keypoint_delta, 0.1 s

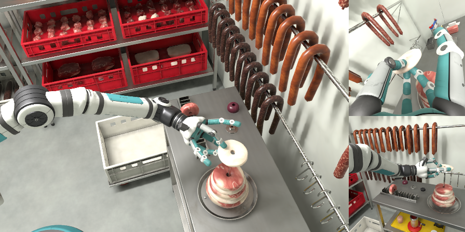R 98 888 604, 80 10 -59, -8 99 7, 8, tips 0 -13 146, 88 -29 145, 6 10 147, -7 10 146, -89 -29 145. Base. Camera 1163, -5 77 64, 100 6 0

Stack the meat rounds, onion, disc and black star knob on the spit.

R500503500499504500500495499t500526482i500500500m491477484r510481486l500500500 B500500500
